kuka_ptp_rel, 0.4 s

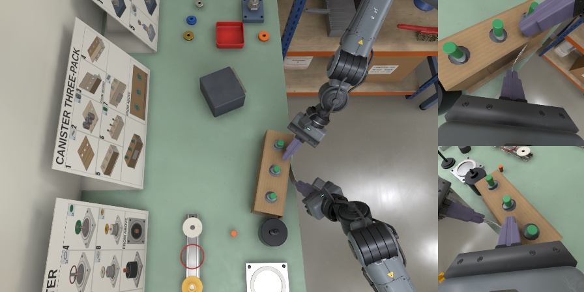R joints 100 30 -113 110 -26 -13 -74, 530 41 87, 40 61 -68, 84 -54 0, 0. L joints 54 55 -58 124 -61 -22 -87, 478 124 56, 42 -48 -77, -75 -66 0, 0. Torso joints 373. Base. Camera 720 333 954, 1 -32 -95, -99 -11 3

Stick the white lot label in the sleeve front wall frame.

R: PTP_REL {A1 0.02, A2 0.09, A3 -0.01, A4 0.10, A5 -0.01, A6 -0.02, A7 -0.01}
L: PTP_REL {A1 0.62, A2 -1.10, A3 -0.07, A4 -1.76, A5 -0.44, A6 -0.61, A7 0.66}
